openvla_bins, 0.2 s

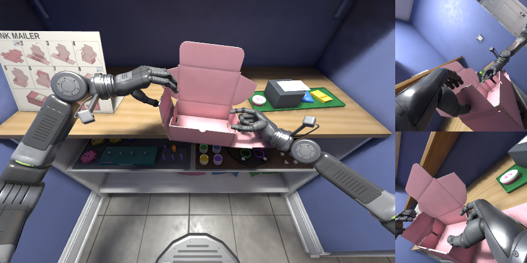R 127 -40 498, -99 -2 13, 10 -76 64, 40, tips 24 8 125, 19 84 126, 6 43 73, -10 40 65, -21 39 58. L -93 -106 435, 66 24 71, -70 56 46, 53, tips 15 -13 125, 21 -81 125, 4 -81 125, -13 -82 122, -28 -83 109. Base. Head 0 40. Camera 1268, 0 -66 -75

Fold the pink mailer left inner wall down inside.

127 128 128 128 128 128 113 128 128 128 128 128 128 128 128 128 128 128 128 128 128 128 90 132 136 132 133 113 136 128 128 128 128 128 128 128 128 128 128 128 128 128 128 128 128 128 128 128 128
